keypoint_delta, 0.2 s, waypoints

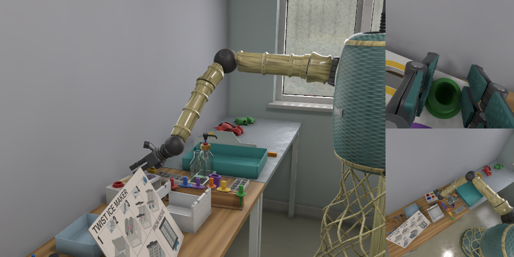R -258 633 1614, -75 57 35, 42 -1 91, 39. Camera 1545, 0 27 96, 100 1 0

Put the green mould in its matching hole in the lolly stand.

R501500501502500504498500495
